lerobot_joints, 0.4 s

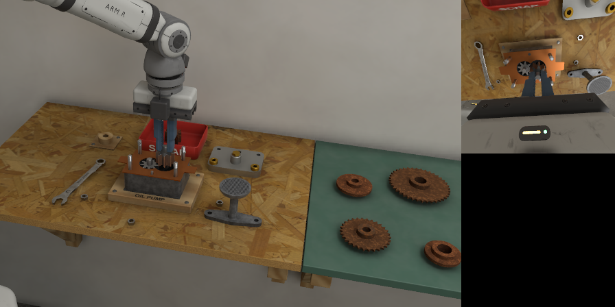R joints 28 16 106 0 58 -38, 485 -225 115, 0 0 -100, 17 -99 0, 11. Torso joints 358. Camera -359 -632 685, 81 26 -53, 34 -94 6
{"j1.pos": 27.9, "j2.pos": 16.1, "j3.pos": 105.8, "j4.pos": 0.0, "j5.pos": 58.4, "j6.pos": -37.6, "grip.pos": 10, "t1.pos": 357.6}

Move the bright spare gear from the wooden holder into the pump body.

{"j1.pos": 27.9, "j2.pos": 16.2, "j3.pos": 106.1, "j4.pos": 0.0, "j5.pos": 57.8, "j6.pos": -37.5, "grip.pos": 0, "t1.pos": 357.7}
